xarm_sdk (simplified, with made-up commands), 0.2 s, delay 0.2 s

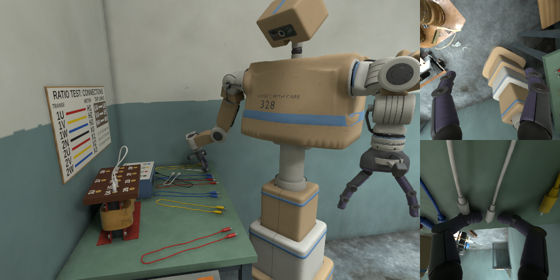R -80 -586 0, -24 29 -93, -77 -64 0, 24, tips 0 -21 130, 0 20 130. L 251 331 236, 0 0 -100, 47 -88 0, 126, tips 0 75 146, 0 -74 147. Base. Camera 880 400 531, -69 -69 -23, -70 71 -3
right.set_servo_cartesian([-79.7, -585.8, 0.2, 179.9, 22.3, -50.2])
right.set_gripper_position(162)
right.move_thumb(0.0, -20.7, 129.9)
right.move_index(0.0, 19.9, 130.4)
left.set_servo_cartesian([250.9, 330.8, 236.2, -179.9, 0.2, 28.2])
left.set_gripper_position(850)
left.move_thumb(0.0, 74.6, 146.0)
left.move_index(0.0, -74.1, 146.5)
base.move(0.0, 0.0, 0.0)

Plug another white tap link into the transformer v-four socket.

right.set_servo_cartesian([-79.2, -587.0, -0.9, 179.8, 22.4, -50.2])
right.set_gripper_position(136)
right.move_thumb(0.0, -17.1, 130.7)
right.move_index(0.0, 15.9, 131.3)
left.set_servo_cartesian([251.1, 330.7, 236.3, -179.9, 0.2, 28.2])
base.move(0.1, -0.1, 0.0)
